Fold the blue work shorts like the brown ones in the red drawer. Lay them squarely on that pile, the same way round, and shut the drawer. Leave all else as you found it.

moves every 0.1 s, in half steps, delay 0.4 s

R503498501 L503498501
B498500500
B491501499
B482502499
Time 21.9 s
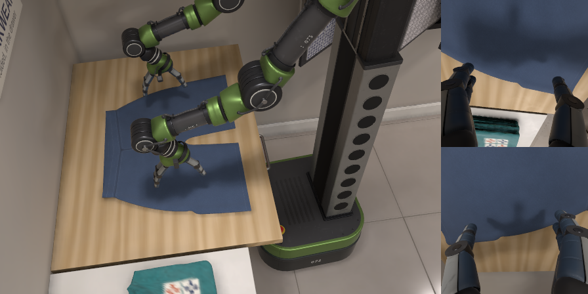C552 R433793550500600500402500482126t500425646i512574647m488574647e495705565 L452793451500600500598500518126t500575645i512426647m488426647e514706460

B472503498
B463503497
B454504496
B447504496
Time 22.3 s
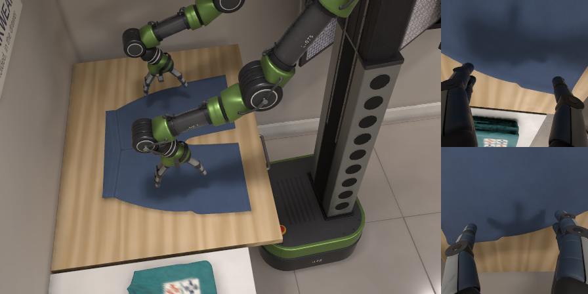C552 R435794551501600500402501482126t500425646i512574647m488574647e496705565 L453793452501600500598499518126t500575645i512426647m488426647e516706460

B442505496
B437506496
B433506495
B429506495
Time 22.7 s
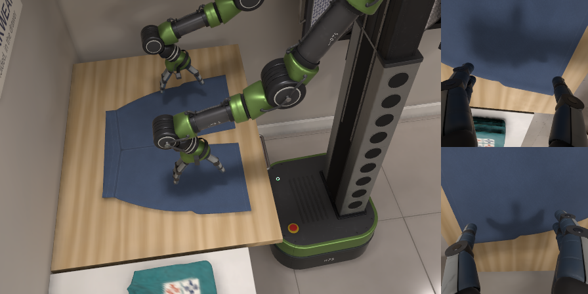C552 R452793554500600500401500483126t500425646i512574647m488574647e512706567 L470793454500600500599500517126t500575645i512426647m488426647e531706462

B428507495
B427507495
B429506494
B431506494
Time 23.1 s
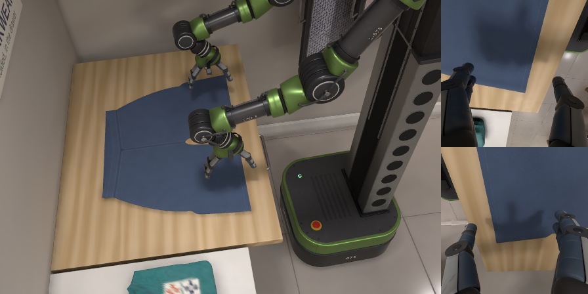C552 R479793557500600500401500485126t500425646i512574647m488574647e537705570 L495793458500600500599500515126t500575645i512426647m488426647e555706465

B434506495
B439506496
B445505496
B452504496
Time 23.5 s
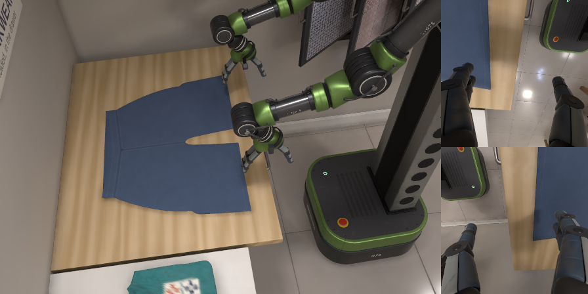C552 R510793561500600500401500486126t500425646i512574647m488574647e568705573 L525793462500600500599500514126t500575645i512426647m488426647e584706467

B459504497
B467503498
B476502498
B486501499
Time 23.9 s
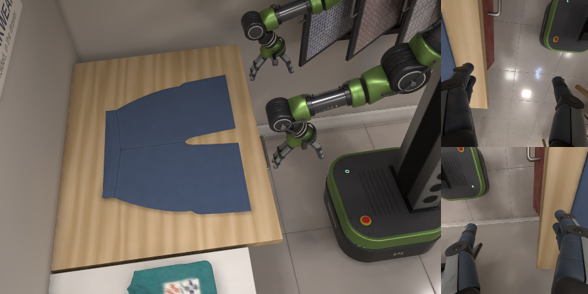C552 R535793564500600500401500487126t500425646i512574647m488574647e594705575 L548793464500600500599500513126t500575645i512426647m488426647e608705469

hold
hold
hold
hold
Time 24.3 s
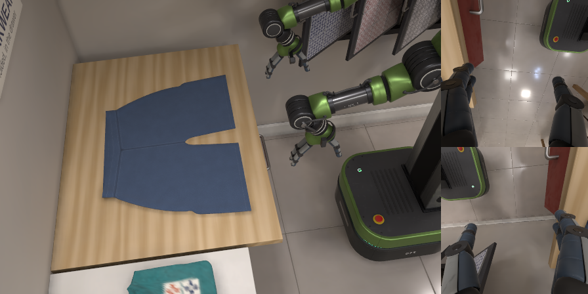C552 R548793566500600500401500488126t500425646i512574647m488574647e609705576 L561793466500600500599500512126t500575645i512426647m488426647e622705470

hold
hold
hold
hold
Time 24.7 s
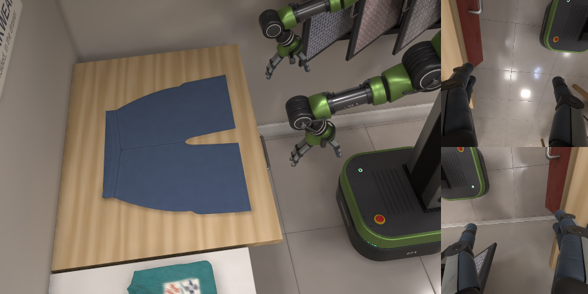C552 R548793566500600500401500488126t500425646i512574647m488574647e610705576 L560793465500600500599500512126t500575645i512426647m488426647e623705470

hold
R501498497499500503500t500501500i500499500m500499500 L500498500499500503500
R503496493500500504500t500510500i500490500m500490500 L502496499499500506500
R505494485499500510500t500512500i500488500m500488500 L505492497499500510500
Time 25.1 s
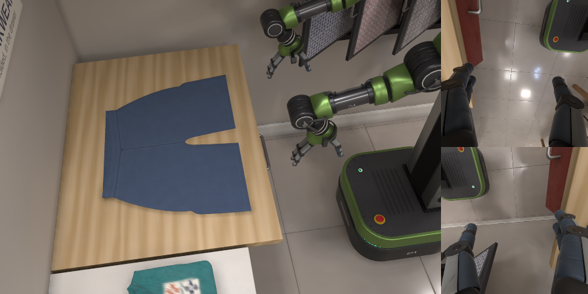C552 R549793566500600500401500488126t500425646i512574647m488574647e611705577 L561793466500600500599500512126t500575645i512426647m488426647e624706471

R504492476499500514500t500511500i500489500m500489500 L503488493498500515500
R503490467496500521500t500510499i500490499m500490499 L501482490498500523500
R503488458497500525500t500511500i500489500m500489500 L499476487498500527500
R501488452496500531500t500511500i500489500m500489500 L499470484498500532500
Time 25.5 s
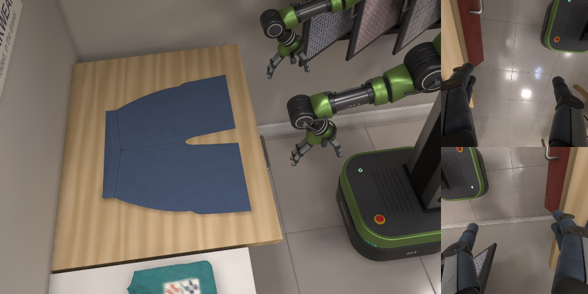C552 R548793565499600500401499488126t500428646i512571647m488571647e611706576 L561793465499600500599501512126t500575645i512426647m488426647e625706471

R501488448498500534500t500512500i500488500m500488500 L500462481498500534500
R501486445496500535500t500511500i500489500m500489500 L499458479496502535500
R501486445496500535500t500511500i500489500m500489500 L498454478494502536500
R501484445496500535500t500502500i500499500m500499500 L498450478494500536500
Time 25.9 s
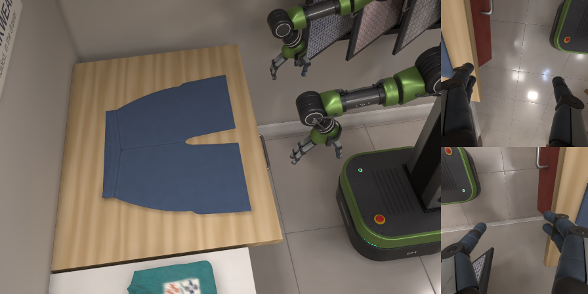C552 R548791560487599499402487488093t500444646i512554647m488554647e618710576 L560790464486599498598514512126t500575645i512426647m488426647e633711471

R500486446496500535500t500507499i500494499m500494499 L497448476494500536500
R501486445496500535500t500503500i500497500m500497500 L497444476496500535500
R500486446493500535500t500505500i500495500m500495500 L495442473497500533500
R500486446494500536500t500505500i500496500m500496500 L494436471497500533500
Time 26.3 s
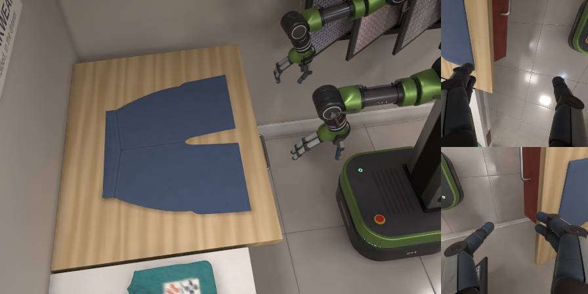C552 R548789550468595497406467489067t500457646i512541647m488541647e629714575 L559783460466594496594534511126t500575645i512426647m488426647e646715471

R501486448496500535500t500515498i500489499m500489499 L493432469497500530500
R500486446496500535500t500504500i500497500m500497500 L495424468497500530500
R501486445496500535500t500497500i500501500m500501500 L493418466497500530500
R500488446496500535500 L492412465497500530500
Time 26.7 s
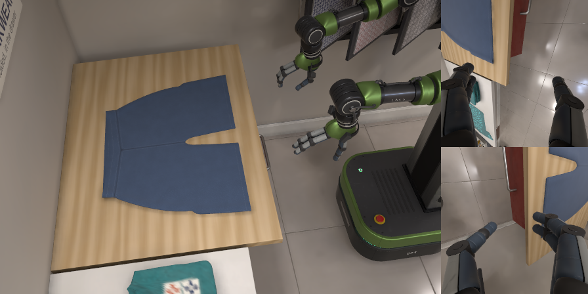C552 R547787541449586494414449490059t500462646i512538647m488538647e638716576 L558774456449586494585552510126t500575645i512426647m488426647e656718472

R500488446496500535500 L491406463497500530500
R500488446496500535500 L489400460497500530500
R500488446496498535500 L491396459494500529500
R501488448495498534500 L490396457496500528500
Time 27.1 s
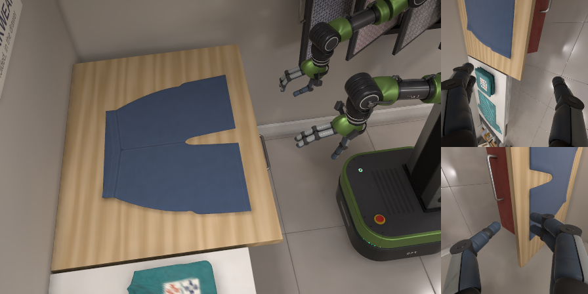C552 R546785533435576493425435491048t500468645i512533646m488533646e644718576 L556763451436577493576564509126t500575645i512426647m488426647e662719472

R500488451496498531500 L491398459495500526500
R500490458496500528500 L492408465498500523500
R501492467498500523500 L494422471498500520500
R501492476497500518500 L495444480499500514500
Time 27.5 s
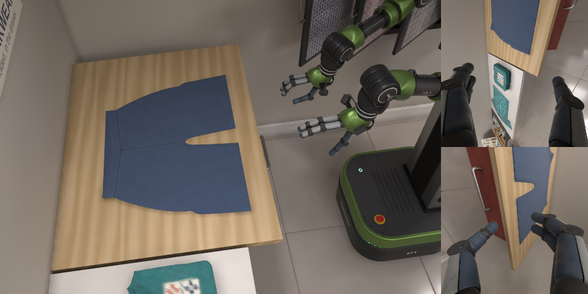C552 R545782523420559492441419493055t500463645i512535646m488535646e648718576 L554744443423563492563577507126t500575645i512426647m488426647e665719472

R502496485 L497462488499500510500
R502496492 L499478494
R501498497
hold
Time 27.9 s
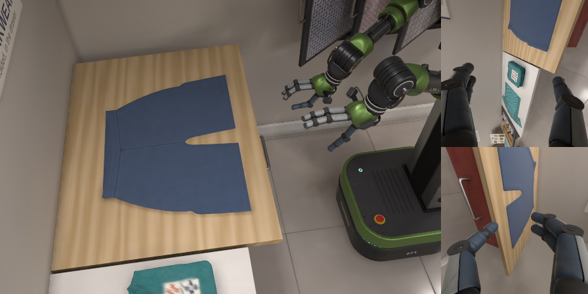C552 R545781516412547491453412494055t500463645i512535646m488535646e649718576 L553731438416554491554584506126t500575645i512426647m488426647e664719471

hold
hold
hold
R504498502 L504498502
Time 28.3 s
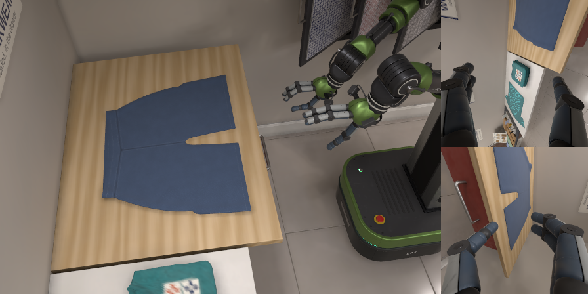C552 R545780514410543490457410495055t500463645i512535646m488535646e649718575 L552726436414550491550586506126t500575645i512426647m488426647e663719471

L505498504
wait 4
R502504503 L503502501
R502512503e500514500 L503512501e500514500
R502526503e500528500 L503526501e500528500
R503538501e500544500 L502540503e500544500
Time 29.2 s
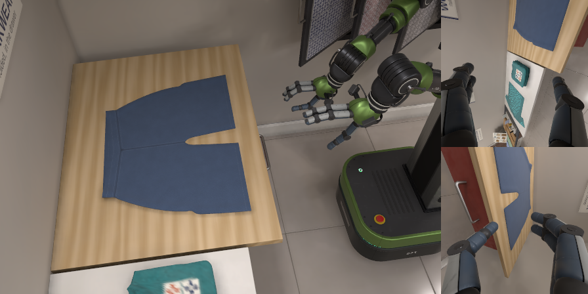C552 R545780514410543490457410495055t500463645i512535646m488535646e650718575 L552726436414550491550586506126t500575645i512426647m488426647e663719471

R503550501e499550498 L501550502e500550500
R502560499e498552497 L501560502e504554502
R501562502e496552498 L503562501e504554502
R501558502e499552498 L504558502e503554501
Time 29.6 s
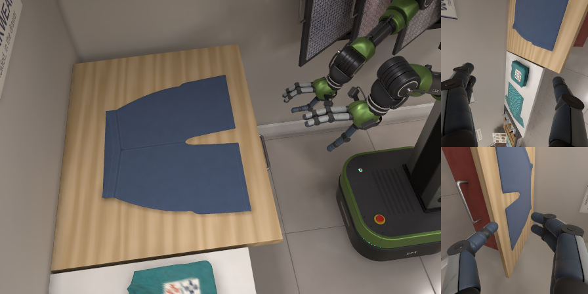C552 R545783514410543490457410495055t500463645i512535646m488535646e650720575 L552729436414550491550586506126t500575645i512426647m488426647e664721471

R501554502e500554500 L504554502e500554500
R501552502e500554500 L501552502e500554500
R501550502e500554500 L501550502e497554499
R501552502e500554500 L501550502e497554499
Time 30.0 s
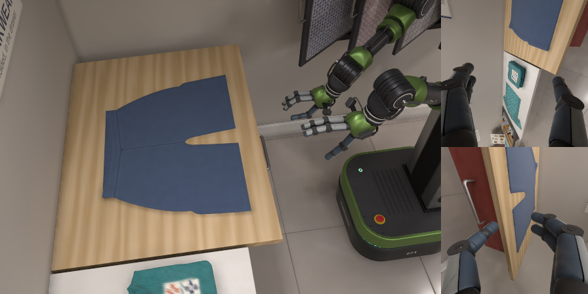C552 R545793514410543490457410495055t500463645i512535646m488535646e649728575 L552739436414550491550586506126t500575645i512426647m488426647e664729471

R503554501e500554500 L501552502e500554500
R503554501e500554500 L503552501e500554500
R503552501e500554500 L503552501e500554500
R501550502e500554500 L503550501e500554500
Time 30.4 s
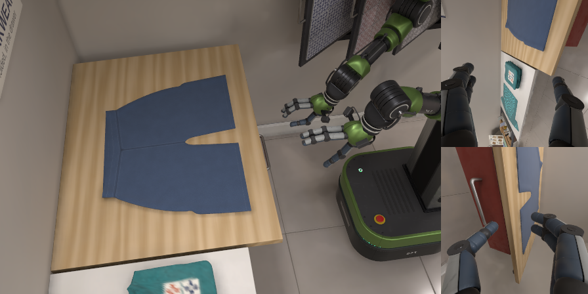C552 R545802514410543490457410495055t500463645i512535646m488535646e649737575 L552748436414550491550586506126t500575645i512426647m488426647e664738471

R501550502e500554500 L501552502e500554500
R501552502e500554500 L501552502e500554500
R501552502e500554500 L501552502e500554500
R501554502e499554498 L501552502e500554500
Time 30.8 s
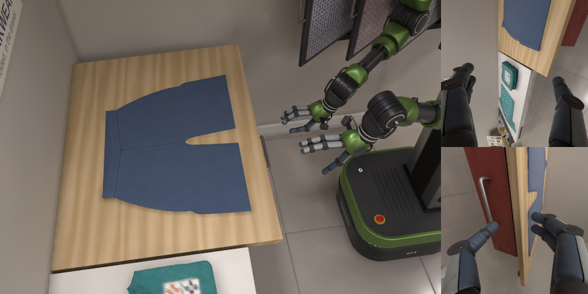C552 R545811514410543490457410495055t500463645i512535646m488535646e649746575 L552757436414550491550586506126t500575645i512426647m488426647e664747471

R502552499e499554498 L502552503e500554500
R502552499e500554500 L502550503e500554500
R502550499e500554500 L503550501e500554500
R501550502e500554500 L503550501e500554500
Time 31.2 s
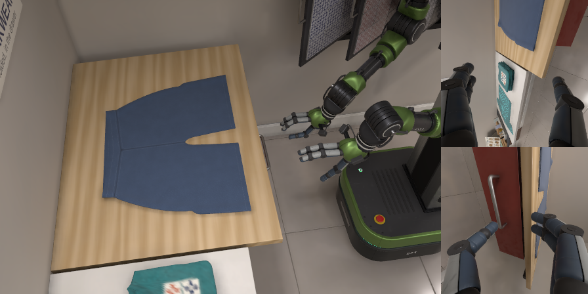C552 R545820514410543490457410495055t500463645i512535646m488535646e649755575 L552766436414550491550586506126t500575645i512426647m488426647e664756471

R501546502e501554502 L503546501e497554499
R501536502e502550503 L501536502e494550499
R501524502e501536502 L501522502e494536499
hold
